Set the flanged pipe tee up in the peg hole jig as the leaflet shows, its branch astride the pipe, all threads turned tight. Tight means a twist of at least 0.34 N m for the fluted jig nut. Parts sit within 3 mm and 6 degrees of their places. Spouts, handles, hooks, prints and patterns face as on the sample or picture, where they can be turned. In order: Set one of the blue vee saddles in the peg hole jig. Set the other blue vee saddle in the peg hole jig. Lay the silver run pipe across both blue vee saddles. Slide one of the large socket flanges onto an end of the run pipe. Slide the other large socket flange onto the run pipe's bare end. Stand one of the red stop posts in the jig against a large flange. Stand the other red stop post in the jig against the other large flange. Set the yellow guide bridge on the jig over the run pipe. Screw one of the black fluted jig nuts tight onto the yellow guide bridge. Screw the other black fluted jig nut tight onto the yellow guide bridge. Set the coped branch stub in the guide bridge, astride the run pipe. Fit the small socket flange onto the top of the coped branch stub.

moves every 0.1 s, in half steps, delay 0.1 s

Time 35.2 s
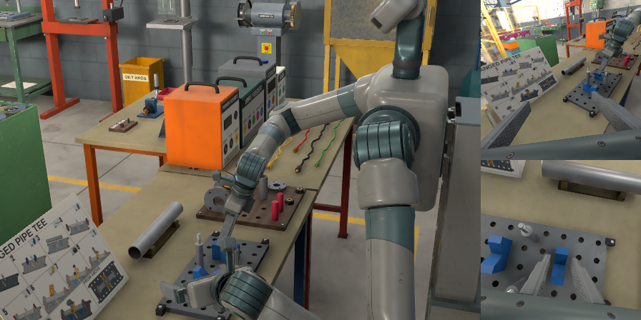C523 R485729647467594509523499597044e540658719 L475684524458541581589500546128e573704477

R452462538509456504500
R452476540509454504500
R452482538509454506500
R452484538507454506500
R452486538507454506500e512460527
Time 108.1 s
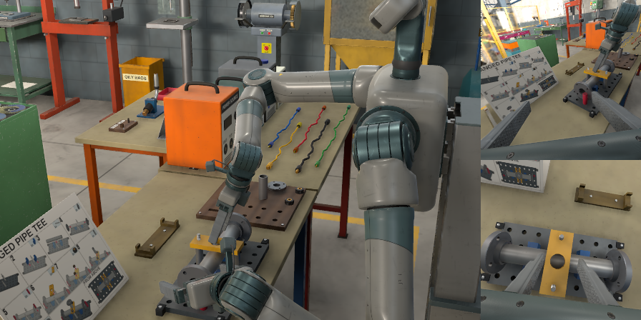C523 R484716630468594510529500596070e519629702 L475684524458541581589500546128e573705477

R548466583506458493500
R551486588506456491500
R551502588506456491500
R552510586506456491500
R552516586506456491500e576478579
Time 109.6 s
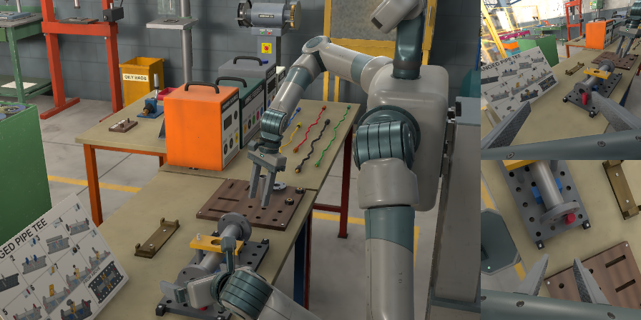C523 R515719686482598496434491574052e569614750 L475683524458541581589500546128e573705477

R551518588506456493500e594514530
R552518586506454493500e591512525
R551518588506454491500e586516520
R553518589506454491500
R553518589506456491500
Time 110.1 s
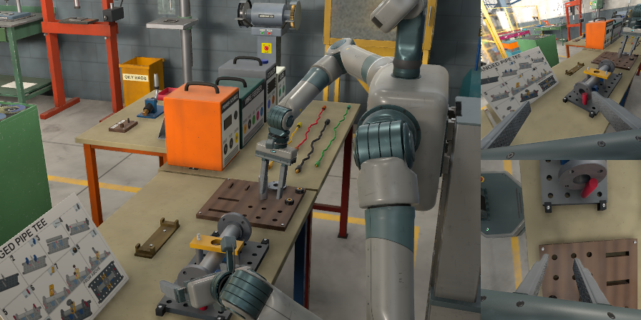C523 R528724708490599495411493544052e594619758 L476683524458541581589500546128e573705477

R553518589508456494500
R551518588508456494500
R551520588508454494500e563510504
R549524588506456491500
R546536583506458493500
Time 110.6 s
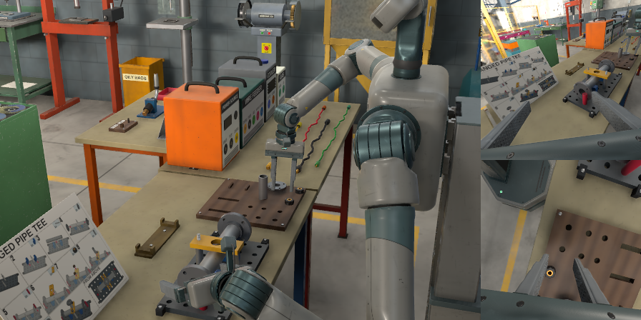C523 R538728726496600497401496515052e606619759 L476684524458541581589500546128e572705477

R541544571506464493500
R528546548505476497500
R515538524503488497500
R504522507
hold
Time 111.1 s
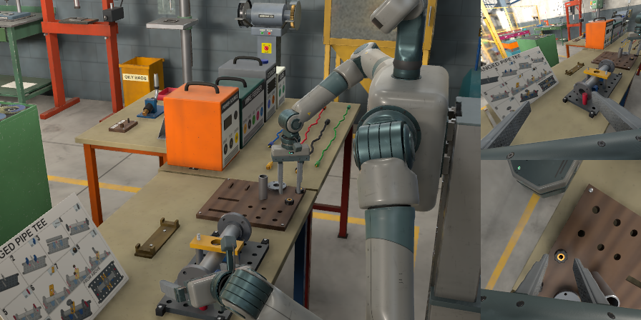C523 R544738738501600500400501494052e611622759 L476683524458541581589500546128e572705477

R502500499
hold
hold
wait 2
R499498496
hold
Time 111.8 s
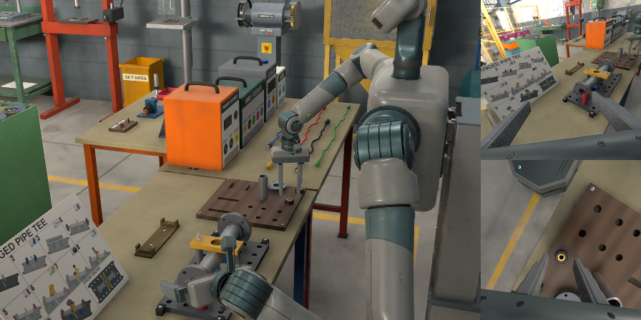C523 R544738738501600500400501494052e611623759 L476683524458541581589500546128e572705477

hold
hold
R502506499
R502514499500500502500
R502528500
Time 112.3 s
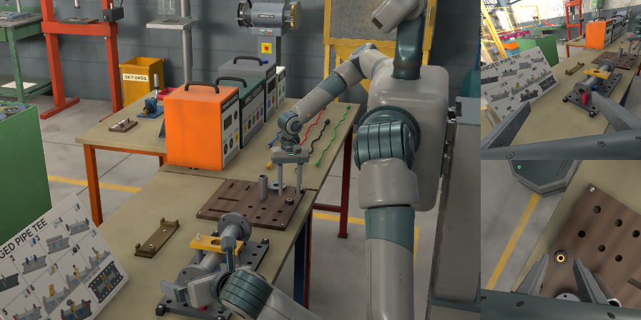C523 R544739738501600500400500494052e610623759 L476683524458541581589500546128e572705477

R502538500
R502536500
R500528498e492520498
R502514499502498500500
hold
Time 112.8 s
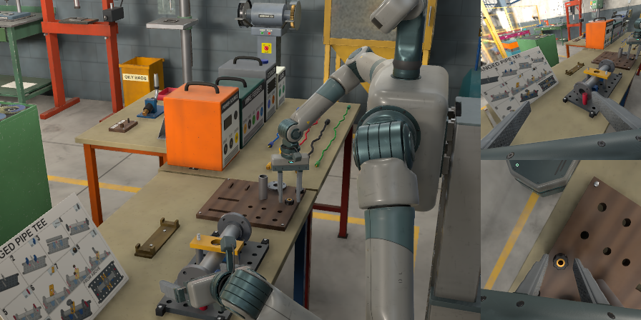C523 R544746738500600500400500494052e608626759 L475683524458541581589500546128e572705477

hold
hold
R500498500500500500460
R500498500500500500460
R500498498500500500466
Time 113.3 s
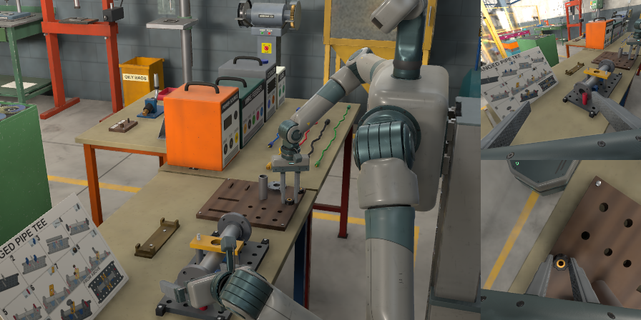C523 R544746738500600500400500493031e608627759 L476683524458541581589500546128e572705477

R502498499
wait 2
R502486499
R500470498
R497440495500498502500
R491418486500494502500
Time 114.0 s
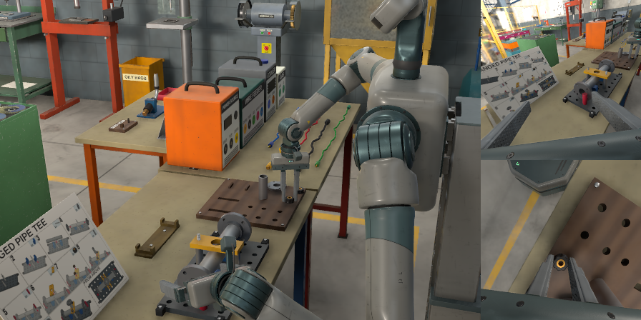C523 R544743738500600500400500493031e609626759 L475683524458541581589500546128e572705477

R473414459500482500500
R454426432500468498500
R439446410500458498500e422486498
R434460404500454500500e405490492
R435470402500454500500e398490488
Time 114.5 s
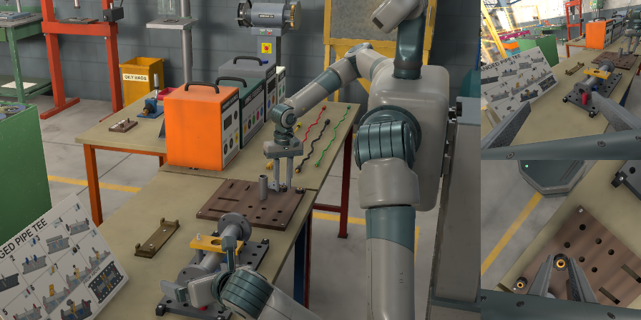C523 R534727724500600500405500470031e601622759 L475683524458541581589500546128e572705477

R437472403498454500500e397492484
R437472403498454500500e394490479
R436470405500452500500
R434470404500452502500
R434470404500454502500
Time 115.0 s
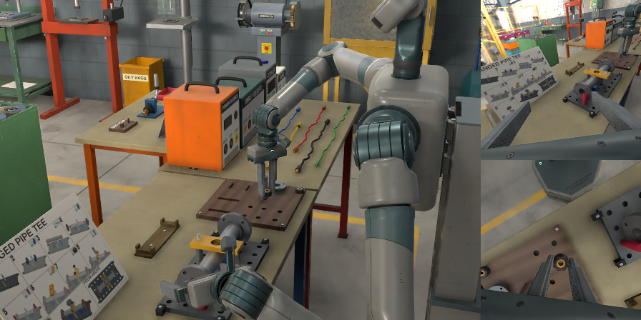C523 R519721703500600500421500438031e578620754 L476683524458541581589500546128e572705477

R434472404498454500500
R436472405500454500500e391482450
R434470404500454500500
R434470404500454502500
R434470404498454501500
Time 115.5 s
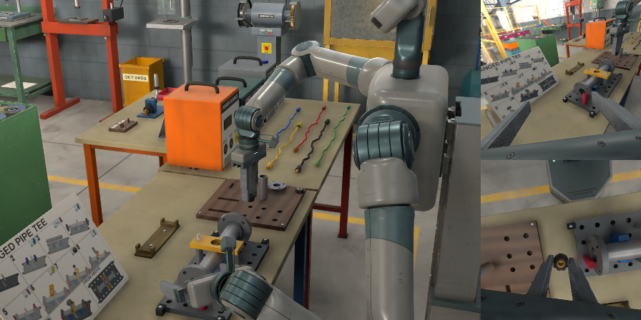C523 R504715681500600500448500415031e555616742 L475684524458541581589500546128e573705477

R436472405498454501500
R436470405500454502500
R436470405500454500500e412482422
R436470405500454500500
R436470405500454502500
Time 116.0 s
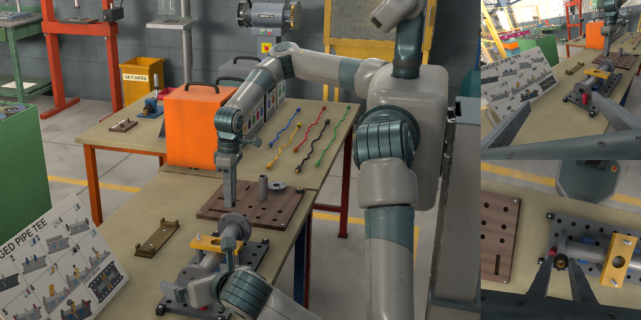C523 R491710662500600500478500403031e539614730 L475683524458541581589500546128e573705477

R436472407500454502500
R436472407500454502500
R436476407500454502500
R439486410500456502500
R450514425500464502500
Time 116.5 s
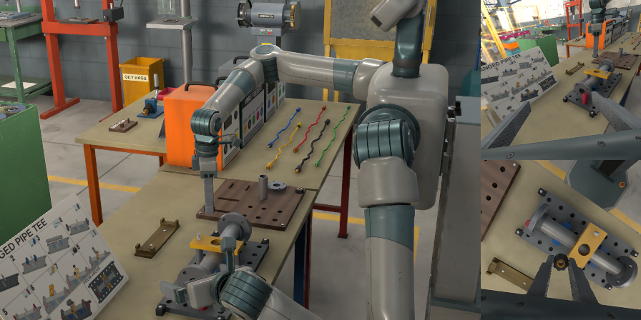C523 R476704641500600500513500401031e523612711 L475684524458541581589500546128e573704478

R463544446500474502500
R482556471500484502500
R494546490
R500526498
hold
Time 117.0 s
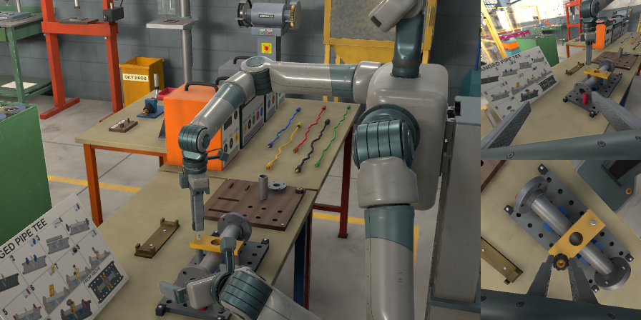C523 R470713631500600500529500404031e516619699 L475684524458541581589500546128e573704478

hold
hold
hold
hold
hold
R503496505
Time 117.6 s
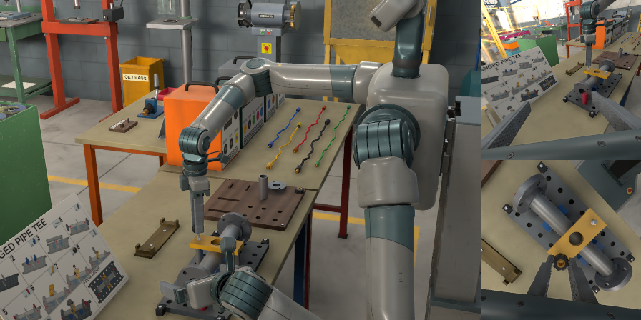C523 R470713631500600500529500404031e516620698 L475684524458541581589500546128e573704478

R505496505
hold
R503498503
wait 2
R502500500500500498500
R502504500
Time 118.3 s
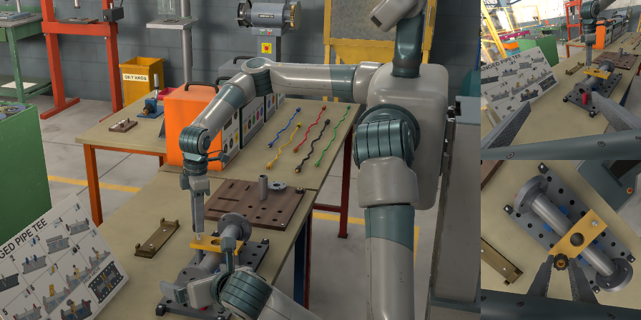C523 R470713632500600500529500404031e516620699 L475684524458541581589500546128e573704478

R502508500
R502510500
R502512500
R504512501
R504512501
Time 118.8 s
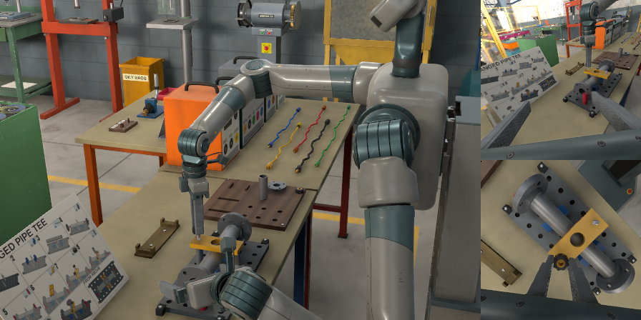C523 R470716632501600500529500404031e516621698 L475684524458541581589500546128e573704478

R504510501
R503510503
R501510502
R501512502
R502510500e496500493
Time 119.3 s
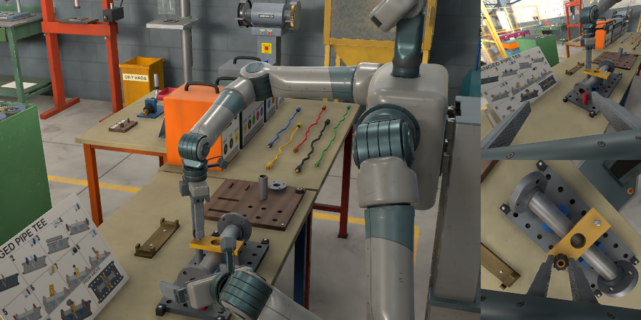C523 R470718632501600500529500404031e516623698 L475684524458541581589500546128e573704478

R502508500e497500495
hold
hold
hold
hold
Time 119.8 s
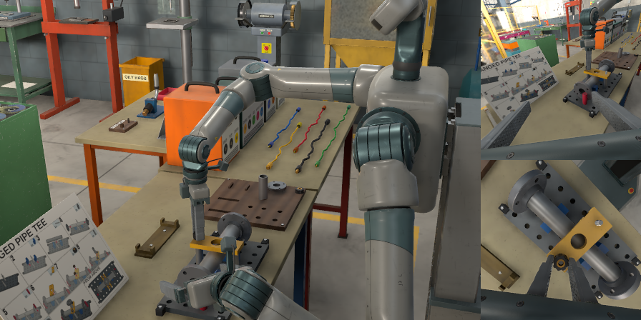C523 R470720632500600500529500404031e516623697 L476683524458541581589500546128e572705477

R501502502500546500500
R501502502500592500500
R501502502500624500500
R501502502500632500500
R501502502500634500500
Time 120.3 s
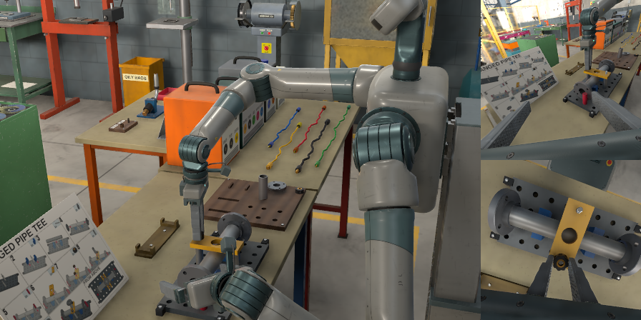C523 R470720632500600500467500405031e516624698 L475684524458541581589500546128e572705477

R501502502500634500500
R501502502500634500500e502506500
R501502502500634500500
R501502502500634500500
R501502502500634500500
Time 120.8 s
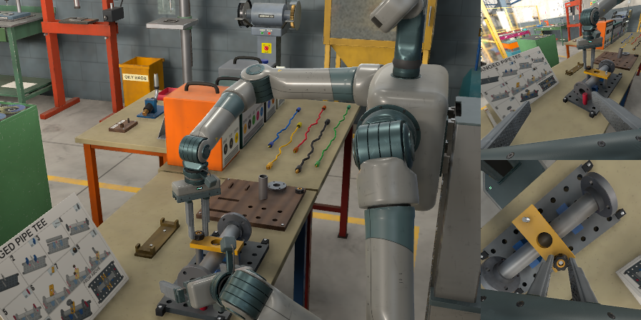C523 R470720632500600500402500478031e516625698 L475684524458541581589500546128e573704478

R501502502500634500500e500504500
R503502503500634500500
R503502503500634500500
R503502503500634500500
R503502503500634500500
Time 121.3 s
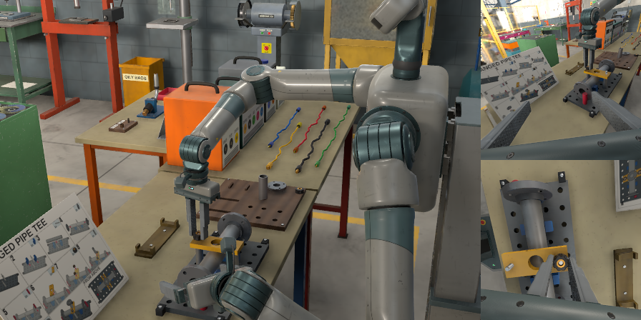C523 R470720632500600500423500564031e516625698 L475684524458541581589500546128e573705477

R501502502500634500500
R502502500500634500500
R502502500500634500500e499508496
R502502500500634500500
R502502500500634500500
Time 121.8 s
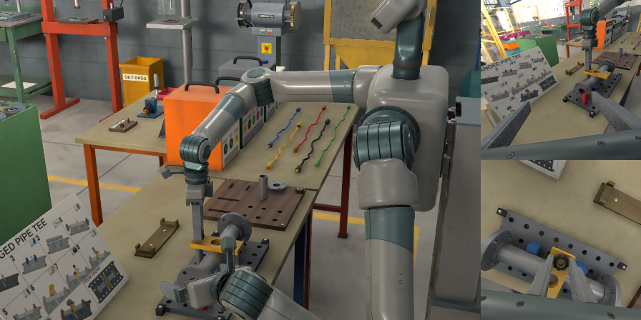C523 R470720632500600500524500597031e517627699 L475683524458541581589500546128e573705477

R502502500500634500500
R502502500500634500500
R502502500500632500500
R502502500500626500500e499510496
R502502500500588500500
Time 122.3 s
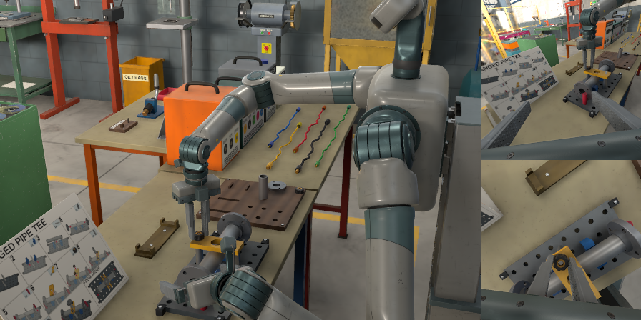C523 R470720632500600500595500531031e517630699 L475684524458541581589500546128e573705477

R502502500500546500500
hold
hold
hold
R502498500
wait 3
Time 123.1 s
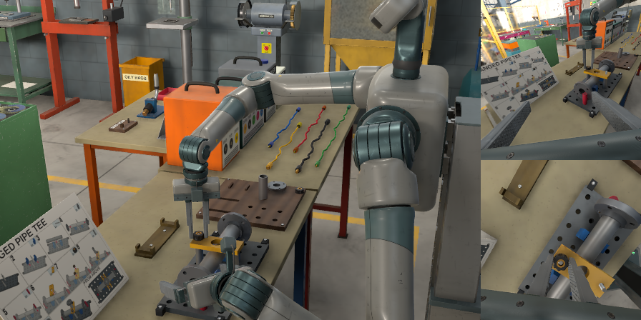C523 R470720632500600500599500512031e517630699 L475684524458541581589500546128e573705477

hold
hold
hold
hold
R502498500500500500512
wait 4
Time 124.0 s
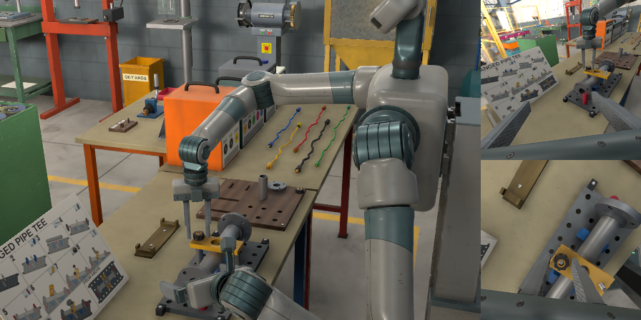C523 R470720631500600500599500512043e517630699 L475684524458541581589500546128e573705477

R503500503500472500500
R503502503500430500500
R503502503500392500500
R501500502500372500500
R501498502500366500500
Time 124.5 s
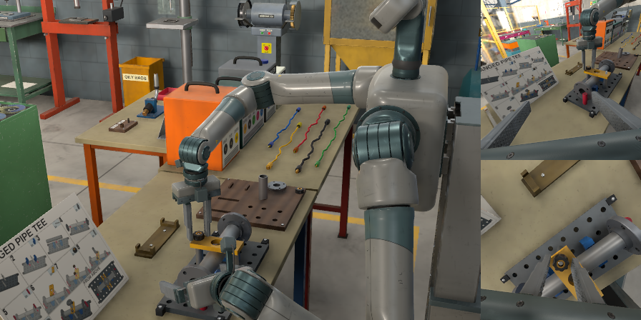C523 R470720632500600501579499561043e517629699 L475684524458541581589500546128e573705477

R502498500500364500500
R504498501500364500500e497486497
R504498501498364500500
R502498500498364500500
R502498500500364500500
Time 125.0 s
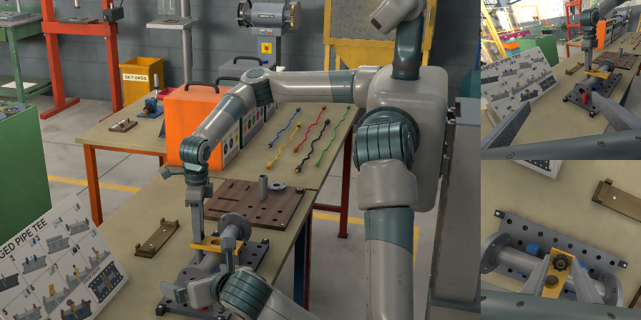C523 R470720632500600500487500599043e516627698 L475684524458541581589500546128e572705477

R501498502500364500500
R504498501500362500500
R504498501498364500500e499492498
R504498501498364500500
R501498502500364500500
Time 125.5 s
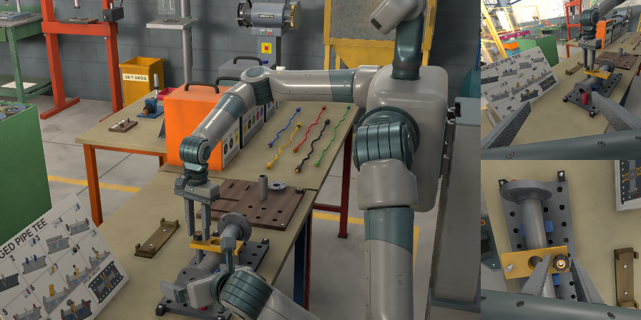C523 R470720632500600500408500538043e516625698 L475683524458541581589500546128e573705477

R502498500500364500500
R502498500500364500500
R504498501500364500500
R504498501500364500500
R503498503500364500500e497494495
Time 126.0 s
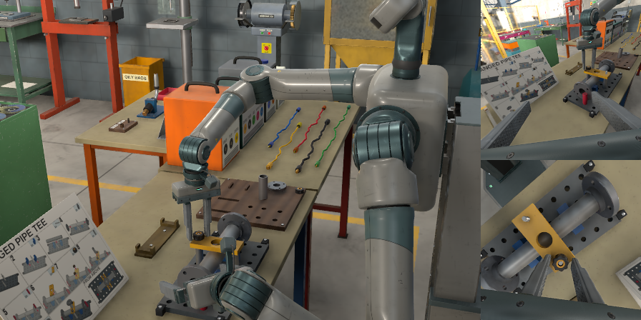C523 R470720632500600500415500448043e516625698 L475684524458541581589500546128e573705477

R501498502498364500500
R502498500500364500500
R502498500500364500500
R504498501500364500500
R503498503500364500500
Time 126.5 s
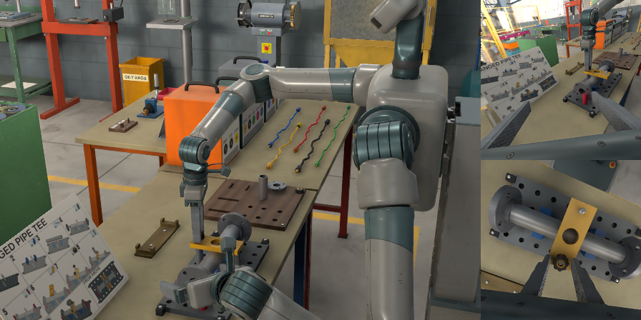C523 R470720632501600500512500401043e516624697 L475684524458541581589500546128e573705477

R501498502500364500500e497494495
R501498502500388500500
R502498500500432500500
hold
hold
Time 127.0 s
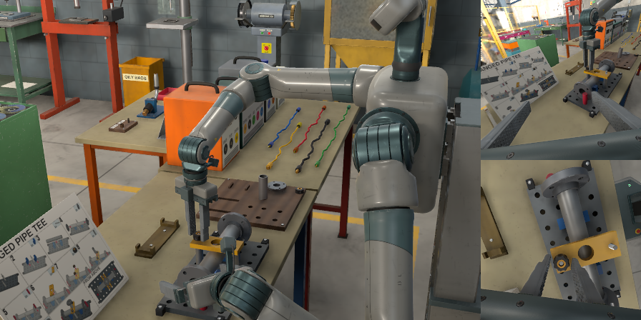C523 R470720632501600500574500432043e515623697 L475684524458541581589500546128e572706477

hold
hold
hold
R502498500500500500483
hold
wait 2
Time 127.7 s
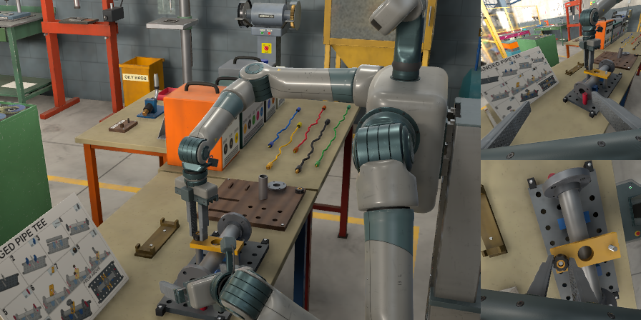C523 R470720632501600500574500433031e515623697 L475684524458541581589500546128e572706477

R501498502500508500500
R501498502500546500500
R501498502500590502500
R501498502500622502500
R502498500500634500500
R502498500500636500500e500504498
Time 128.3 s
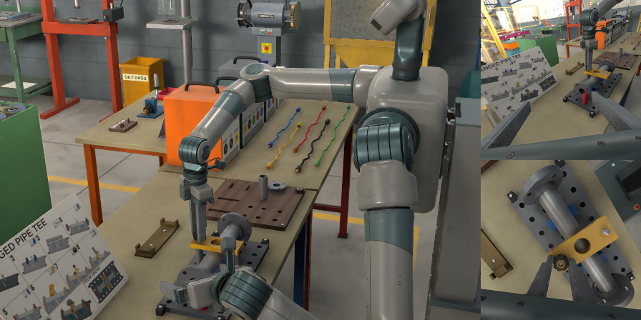C523 R470720632501600500539500408031e516624697 L475684524458541581589500546128e572706477

R502498500500636500500
R501498502500636500500
R501498502500636500500
R501498502500636500500e500504500
R501498502500636500500
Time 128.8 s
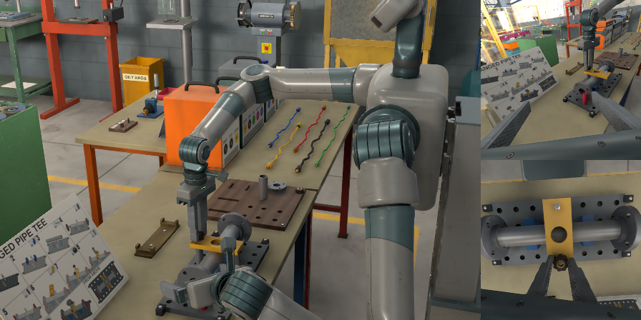C523 R470720632500600499440500420031e516625698 L475684524458541581589500546128e573705478

R501498502500638500500
R501498502500638500500
R501498502500636500500
R501498502500636500500e497500495
R501498502500636500500
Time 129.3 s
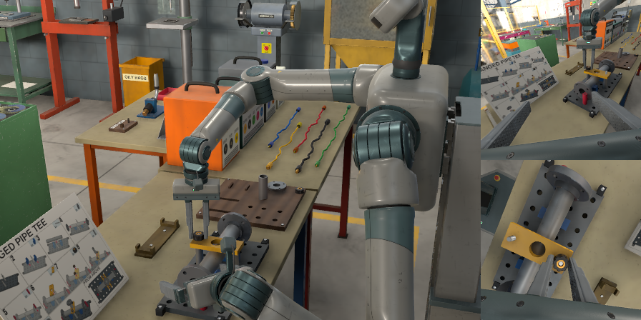C523 R470721632500600499402500522031e516626699 L475684524458541581589500546128e573705477

R501498502500636500500
R501498502500636500500
R501498502500636500500
R501498502500636500500
R501498502500638500500
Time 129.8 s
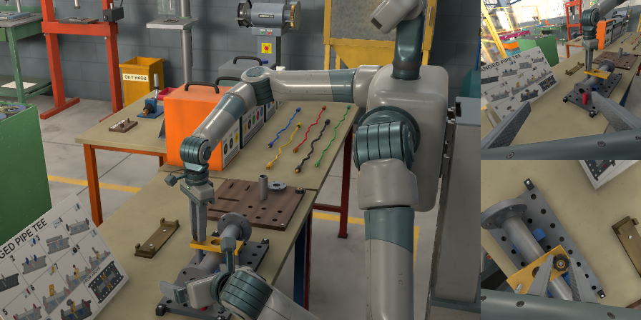C523 R470721632499600500460500591031e516627699 L475684524458541581589500546128e573705477

R501498502500638500500
R501498502500636500500e499506496
R501498502500636500500
R501498502500636500500
R501498502500636500500
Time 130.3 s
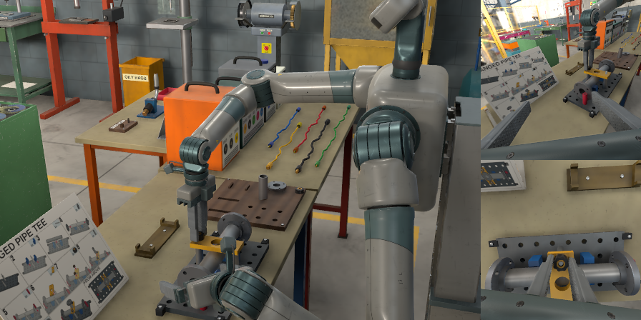C523 R470721632500600501559500581031e517629698 L475683524458541581589500546128e573705477

R501498502500628500500
R501498502500590500500
R501498502500546500512
hold
R504498501
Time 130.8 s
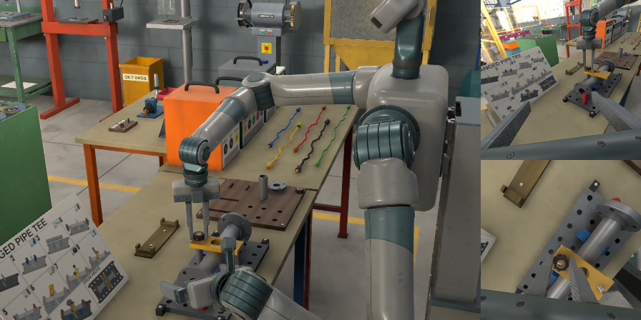C523 R470721632500600501599500513043e517631699 L475684524458541581589500546128e573705477

hold
R504498499500494500500
R504498501500458500500
R502498500500416500500e497486497
R502498500500386500500
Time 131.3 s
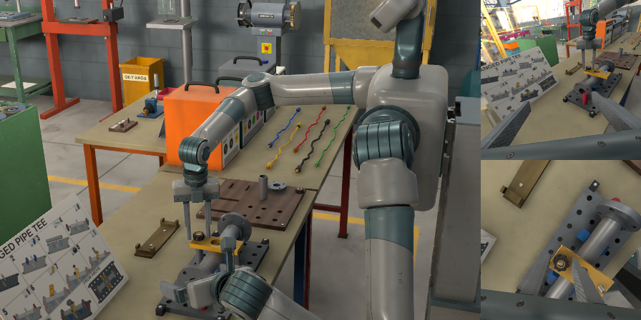C523 R470721632500600501597499526043e517630699 L475684524458541581589500546128e573705477

R502498500500376500500
R502498500500374500500
R503498503498374500500
R503498503498374500500
R503498503498376500500
